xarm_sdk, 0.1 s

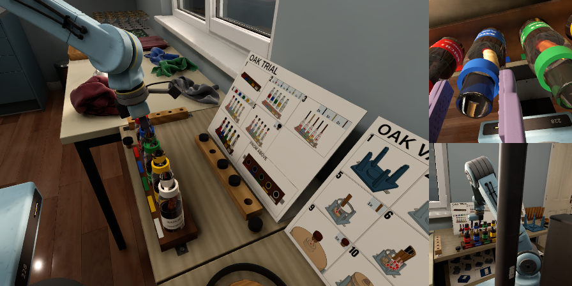R 510 64 153, 16 -1 -99, 2 -100 1, 46. Base. Camera 460 -444 477, 33 73 -60, 91 -41 1
arm.set_servo_cartesian([510.4, 64.2, 152.5, 179.5, -9.3, 1.0])
arm.set_gripper_position(546)
base.move(0.0, 0.0, 0.0)

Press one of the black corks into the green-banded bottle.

arm.set_servo_cartesian([525.6, 55.9, 169.5, 179.5, -10.4, 0.9])
base.move(0.0, 0.1, 0.0)
